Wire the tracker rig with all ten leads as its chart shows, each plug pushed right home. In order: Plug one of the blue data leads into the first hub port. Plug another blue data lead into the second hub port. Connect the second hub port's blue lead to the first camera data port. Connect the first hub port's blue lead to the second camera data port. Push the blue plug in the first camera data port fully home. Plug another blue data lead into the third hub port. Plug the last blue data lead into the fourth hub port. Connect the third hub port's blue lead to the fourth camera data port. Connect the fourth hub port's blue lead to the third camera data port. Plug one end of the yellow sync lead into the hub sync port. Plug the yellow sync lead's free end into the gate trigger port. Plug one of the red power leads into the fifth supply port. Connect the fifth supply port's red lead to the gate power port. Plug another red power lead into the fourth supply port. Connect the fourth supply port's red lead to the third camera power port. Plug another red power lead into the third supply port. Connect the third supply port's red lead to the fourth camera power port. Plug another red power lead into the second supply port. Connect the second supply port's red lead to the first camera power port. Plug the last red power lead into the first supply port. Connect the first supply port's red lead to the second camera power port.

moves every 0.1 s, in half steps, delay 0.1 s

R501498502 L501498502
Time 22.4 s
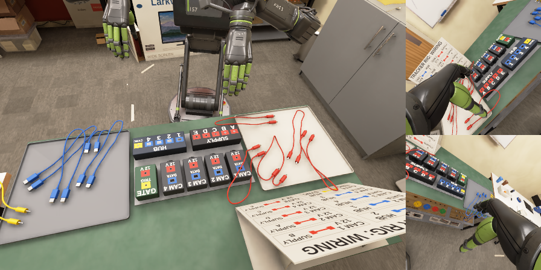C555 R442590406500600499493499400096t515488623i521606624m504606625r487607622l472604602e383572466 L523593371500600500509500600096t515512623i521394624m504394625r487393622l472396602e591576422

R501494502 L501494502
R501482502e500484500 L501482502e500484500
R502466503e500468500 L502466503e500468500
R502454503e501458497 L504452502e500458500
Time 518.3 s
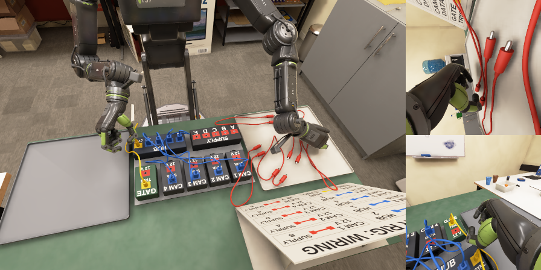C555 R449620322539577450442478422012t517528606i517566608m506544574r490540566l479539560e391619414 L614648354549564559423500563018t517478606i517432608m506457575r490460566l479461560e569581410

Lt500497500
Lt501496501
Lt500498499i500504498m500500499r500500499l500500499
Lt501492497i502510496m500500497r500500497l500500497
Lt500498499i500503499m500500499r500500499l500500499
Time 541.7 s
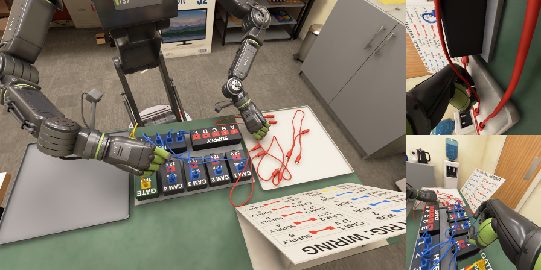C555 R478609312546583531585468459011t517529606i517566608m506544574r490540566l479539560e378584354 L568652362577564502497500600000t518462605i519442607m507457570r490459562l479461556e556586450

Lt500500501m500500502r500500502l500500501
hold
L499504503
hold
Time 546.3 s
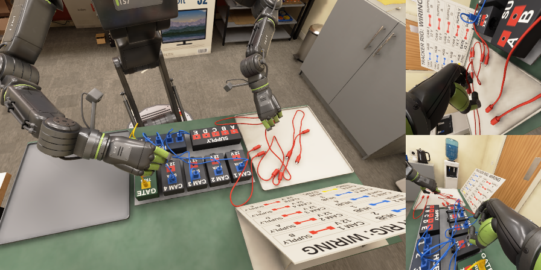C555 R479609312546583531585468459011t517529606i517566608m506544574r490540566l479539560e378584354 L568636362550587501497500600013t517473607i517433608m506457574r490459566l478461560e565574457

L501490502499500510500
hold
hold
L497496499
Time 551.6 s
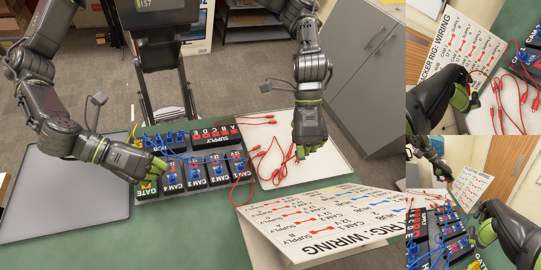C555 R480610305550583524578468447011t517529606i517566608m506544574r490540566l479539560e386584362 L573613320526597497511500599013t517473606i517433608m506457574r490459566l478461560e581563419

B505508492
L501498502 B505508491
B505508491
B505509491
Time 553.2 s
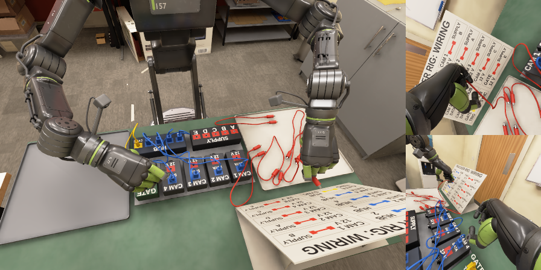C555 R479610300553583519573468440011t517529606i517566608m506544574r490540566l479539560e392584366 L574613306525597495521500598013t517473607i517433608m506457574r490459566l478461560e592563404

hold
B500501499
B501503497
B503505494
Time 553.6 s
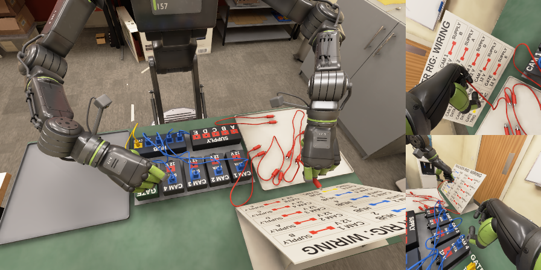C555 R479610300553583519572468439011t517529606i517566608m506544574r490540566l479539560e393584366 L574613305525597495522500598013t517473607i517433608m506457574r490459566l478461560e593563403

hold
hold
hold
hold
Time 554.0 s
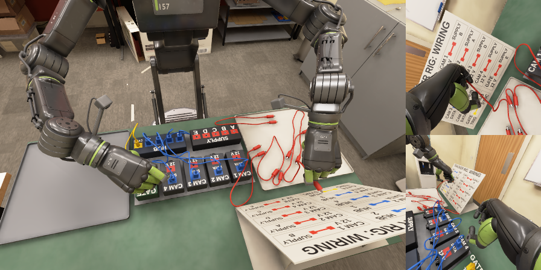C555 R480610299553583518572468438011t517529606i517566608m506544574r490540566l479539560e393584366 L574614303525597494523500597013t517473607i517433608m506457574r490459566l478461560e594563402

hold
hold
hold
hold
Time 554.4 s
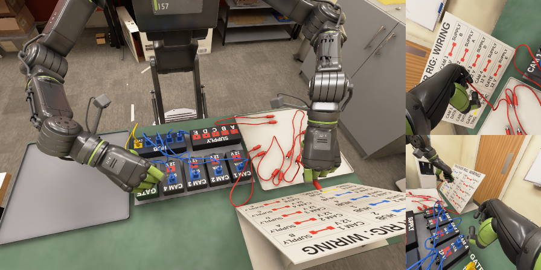C555 R479609299553583518572468438011t517529606i517566608m506544574r490540566l479539560e393584366 L574613304525597494523500597013t517473607i517433608m506457574r490459566l478461560e594563402

hold
L512506512500504500500
L526520524499510498500
L546536537499518498500
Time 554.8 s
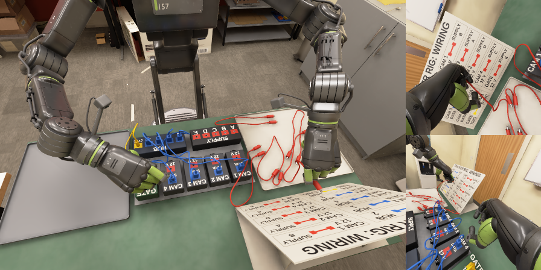C555 R479610299553583518572468438011t517529606i517566608m506544574r490540566l479539560e393584366 L575614304525597494524500597013t517473607i517433608m506457574r490459566l478461560e594564403

L562546546498526497500
L569554554498528497500
L571556557498528497500
L572556556498530497500
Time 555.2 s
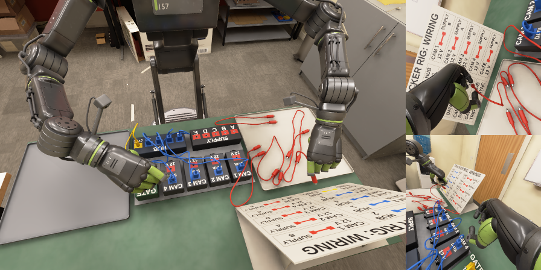C555 R479609299553583518572468438011t517529606i517566608m506544574r490540566l479539560e393584366 L589626315526596488543500590013t517473607i517433608m506457574r490459566l478461560e602567417

L571556555498532497500
L570556556498534497500
L570556556498536497500
L570554556498536497500
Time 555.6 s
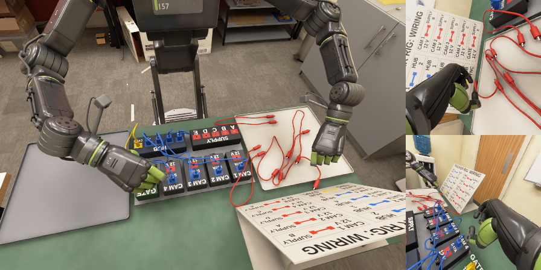C555 R479609299553583518572468438011t517529606i517566608m506544574r490540566l479539560e393584366 L603637325525595481560500580013t517473607i517433608m506457574r490459566l478461560e604570424

L564550550498534497500
L548538539499528498500
L530526526497518499500
L513510513499508498500
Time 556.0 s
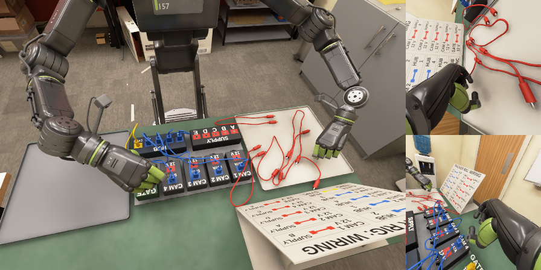C555 R480609299553583518572468438011t517529606i517566608m506544574r490540566l479539560e393584366 L617648335521594474578500563013t517473607i517433608m506457574r490459566l478461560e603577426

L501500506
hold
hold
L498498501t499506500i499494500
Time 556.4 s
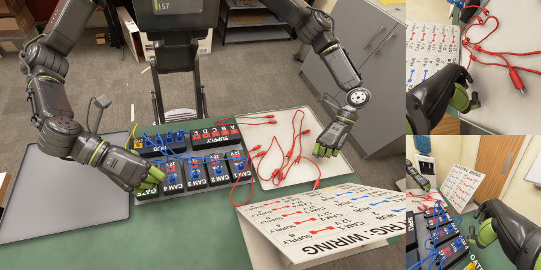C555 R480609299553583518572468438011t517529606i517566608m506544574r490540566l479539560e393584366 L619650337521594473580500560013t517473607i517433608m506457574r490459566l478461560e602578426

Lt498515506i498483508
Lt499518513i498479516
Lt499517515i499484514
hold
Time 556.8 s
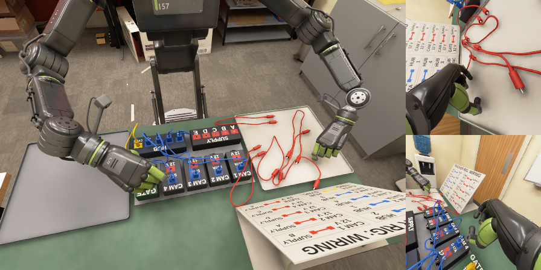C555 R479609300553583518572468439011t517529606i517566608m506544574r490540566l479539560e393584366 L619649337520594473580500560039t516491619i515417622m506457574r490459566l478461560e602577426

Li500493503
Li500492501
Li500491501
Li500489500
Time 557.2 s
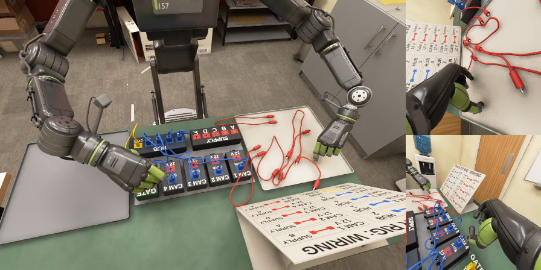C555 R480609300553583518572468439011t517529606i517566608m506544574r490540566l479539560e394584366 L619649337520594472580501560043t515495623i515416625m506457574r490459566l478461560e602577426

Li500489499
Li500488499
L494502499t500499499i500496495
L497468499t501491492i501513483
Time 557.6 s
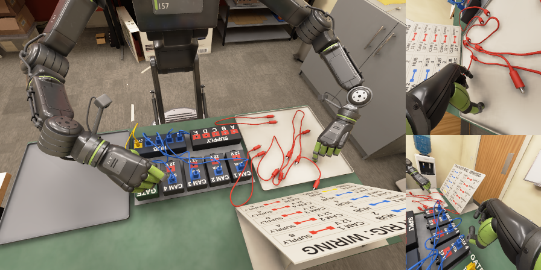C555 R479609300553583518572468438011t517529606i517566608m506544574r490540566l479539560e394584366 L619649337520594473580500560050t515497623i515406624m506457574r490459566l478461560e602577426

L498434501t501487484e520466518
L500444504t501489485i502512488e517468513
L498478504t500491491i501510497
Lt501491497i501505500
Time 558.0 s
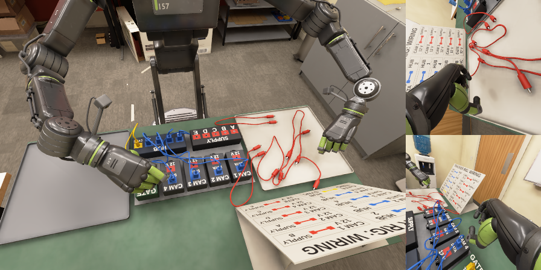C555 R479609300553583518572468438011t517529606i517566608m506544574r490540566l479539560e393584366 L619640337521594473580500560026t516482607i517426607m506457574r490459566l478461560e605572429

Lt500495499i500505500
Li500504500
hold
Li500502500
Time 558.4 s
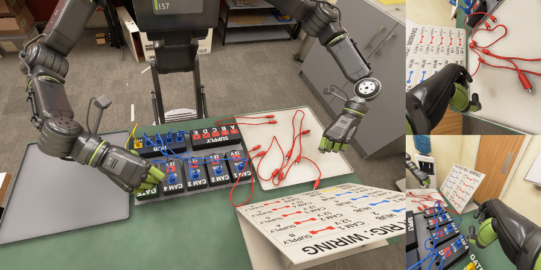C555 R480610299553583518572468438011t517529606i517566608m506544574r490540566l479539560e393584366 L619640336521594473580500560018t516477606i517431608m506457574r490459566l478461560e605572429

Lt501498500
Lt501493498i501508497m500499499r500500499l501500499 B499500500
Lt501498500i501503499m500499500r500501500l501500500 B492497500
Lt501491497i502509496m500500498r500500498l500500498 B478491500
Lt500501501i499496501m500500501r500500501l500500501 B464486499
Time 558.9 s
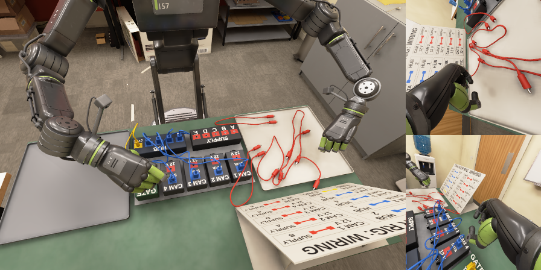C555 R479610301552583518572468438011t517529606i517566608m506544574r490540566l479539560e391584370 L618641338520594473580500560011t517473605i518437606m506456574r490460566l479461559e603572433

Li499495502 B455483499
Ll500500501 B451481499
B453482499
B462485499
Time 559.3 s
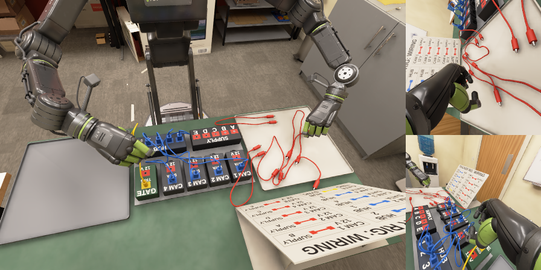C555 R465609320553583517572467438011t517529606i517566608m506544574r490540566l479539560e378584389 L605639357521594473580500560013t517473606i517433608m506456574r490460566l479461560e591572451

B475490499
B490496500
hold
hold
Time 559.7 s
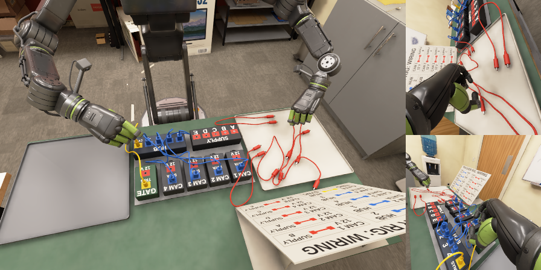C555 R460609329553583517571467438011t517529606i517566608m506544574r490540566l479539560e375584395 L599639365521594472580500560014t517473606i517432608m506456574r490460566l478461560e586572456

hold
hold
hold
hold
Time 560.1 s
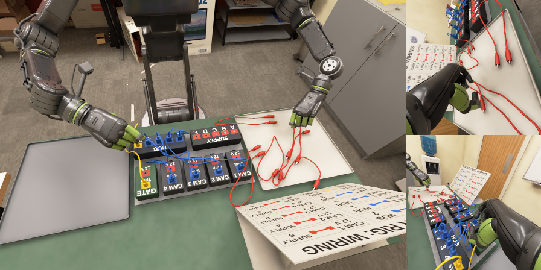C555 R461610327553583518572468438011t517529606i517566608m506544574r490540566l479539560e375584394 L600640363520594473580500560014t517473606i517432608m506456574r490460566l478461560e587572456

hold
hold
hold
L499496503500494500500i500501500
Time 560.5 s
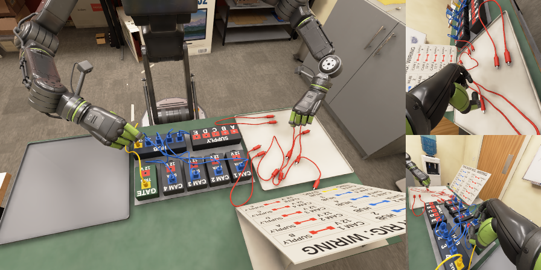C555 R461610327553583518572468438011t517529606i517566608m506544574r490540566l479539560e375584395 L600640364520594473580500560014t517473606i517432608m506456574r490460566l478461560e587572456

L501494502499486498500
L506492501499478498500
L507492500499470498500
L509492499498466497500
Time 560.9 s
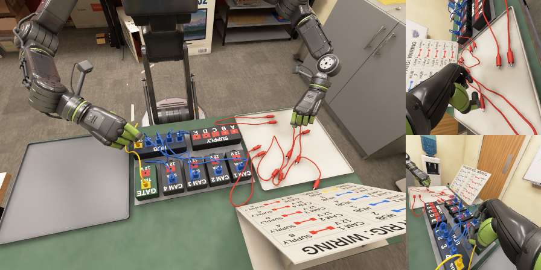C555 R461609327553583518572468438011t517529606i517566608m506544574r490540566l479539560e375584395 L602639364524594476572500570013t517473606i517433608m506456574r490460566l478461560e588570459

L509492499498464497500
L509490499496464498500
L509490499497464499500
L509490499499464498500
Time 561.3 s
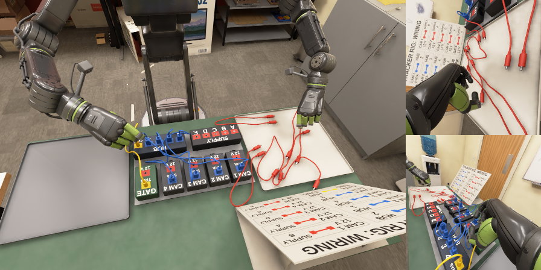C555 R461609327553583518572468438011t517529606i517566608m506544574r490540566l479539560e375584395 L604638364532593482550500586013t517473606i517433608m506456574r490460566l478461560e590567462

L508490497498464497500
L508490497498464497500
L509492499499464498500
L509492499499462498500e497500488
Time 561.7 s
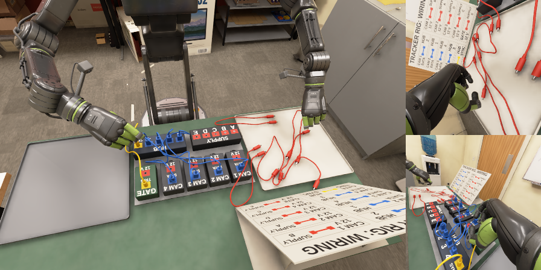C555 R461609327553583518572468438011t517529606i517566608m506544574r490540566l479539560e375584395 L607637363537592490526500597013t517473606i517433608m506456574r490460566l478461560e590566462

L511490498500462496500
L510490496500464496500
L508492497499464498500
L511492498499464498500
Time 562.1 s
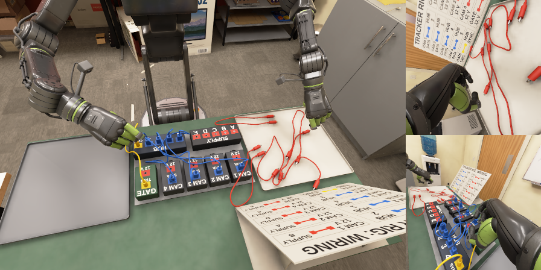C555 R461609327553583518572468438011t517529606i517566608m506544574r490540566l479539560e375584395 L609636363540592501498500600013t517473606i517433608m506456574r490460566l478461560e589567459

L511490498500464496500
L511490498500464496500
L508490497501466497500
L507492500501474497500
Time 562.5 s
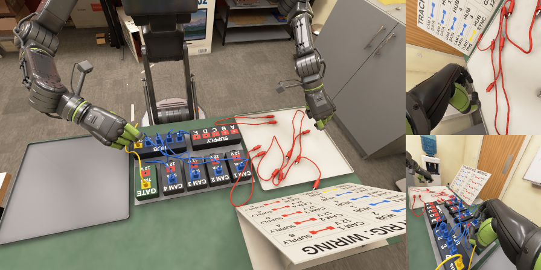C555 R461609327553583518572468438011t517529606i517566608m506544574r490540566l479539560e375584395 L612635363540591510474500597013t517473606i517433608m506456574r490460566l478461560e588569455

L504494500501484497500
L501496502500492500500
hold
hold
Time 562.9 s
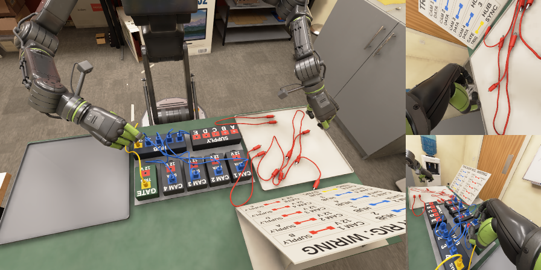C555 R461609327553583518572468438011t517529606i517566608m506544574r490540566l479539560e375584395 L613634362538591516461500592013t517473606i517433608m506456574r490460566l478461560e586570452

hold
L497502502503500493500
L497510502504500488500
L494520501507500481500
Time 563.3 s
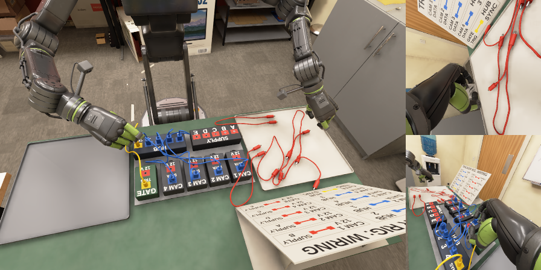C555 R461609327553583518572468438011t517529606i517566608m506544574r490540566l479539560e375584395 L613635363542589518461500592013t517473606i517433608m506456574r490460566l478461560e586571451

L492526503511500477500
L491530501511502472500
L492532503512502469500
L492532503513500471500
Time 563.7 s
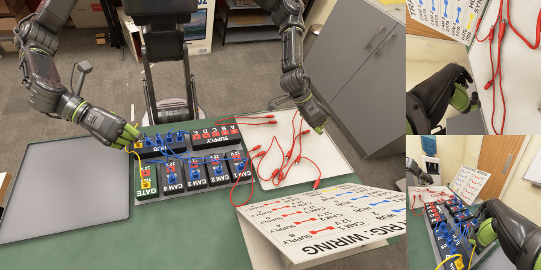C555 R461610327553583518572468438011t517529606i517566608m506544574r490540566l479539560e375584395 L613642363559577525461500592013t517473606i517433608m506456574r490460566l478461560e581576446

L492532503511500472500e471520464
L494528501508502479500e476518473
L496520500504502488500
L498516504503500493500
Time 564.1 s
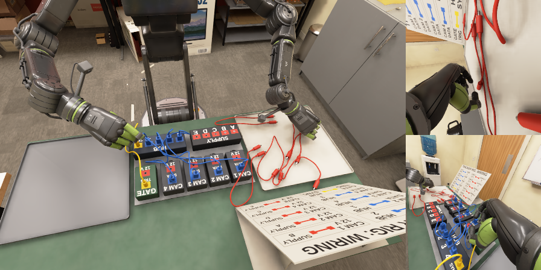C555 R461610327553583518572468438011t517529606i517566608m506544574r490540566l479539560e375584395 L612647363570566529462500592013t517473606i517433608m506456574r490460566l478461560e577579441

L498514504
L498510501
L498506501
hold
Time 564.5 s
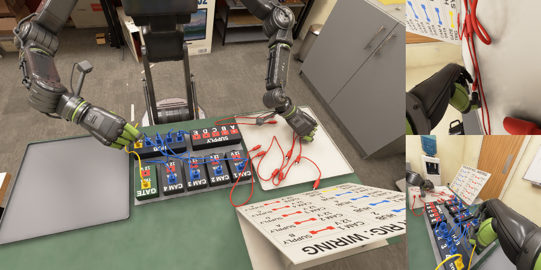C555 R461609327553583518572468438011t517529606i517566608m506544574r490540566l479539560e375584395 L612650363571564530462500592013t517473606i517433608m506456574r490460566l478461560e575582440

hold
hold
L499500503
L498502501
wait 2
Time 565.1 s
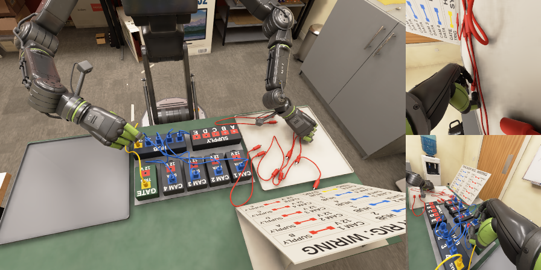C555 R461609327553583518572468438011t517529606i517566608m506544574r490540566l479539560e375584395 L612651363571564530462500592014t517473606i517433608m506456574r490460566l478461560e574582439

hold
L499502503t501500501
L499504503
Lt502500501
L501502502
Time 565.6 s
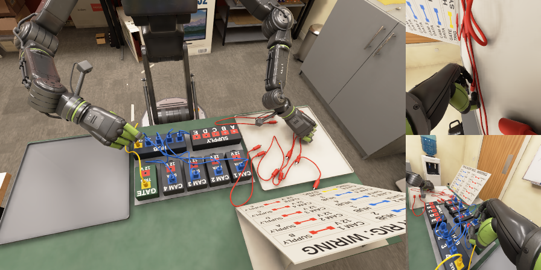C555 R460609327553583518572468438011t517529606i517566608m506544574r490540566l479539560e375584395 L612652363571564530462500592013t516473606i517433608m506456574r490460566l478461560e574582439

Lt503500501
hold
Lt504500501
L504502502
L506500506
hold
L505502504t503500501
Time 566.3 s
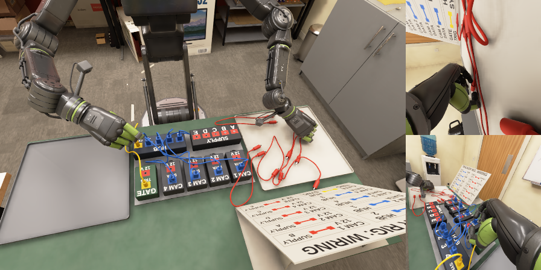C555 R460609327553583518572468438011t517529606i517566608m506544574r490540566l479539560e375584394 L612651363571564530462500592013t518473606i517433608m506456574r490460566l478461560e574582439

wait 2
Lt500500501i500505500
hold
Li501505500
Li501505500
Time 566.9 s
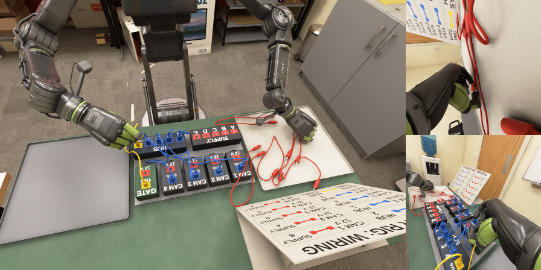C555 R460609327553583518572468438011t517529606i517566608m506544574r490540566l479539560e375584394 L612651363571564530462500592011t517473606i518437608m506456574r490460566l478461560e574582439

Lt500500501i501505500
Lt500498500i500501499
Lt501493498i501505497m500500498r500500498l501500498
Lt502488496i502509495m500500497r500500497l501500497
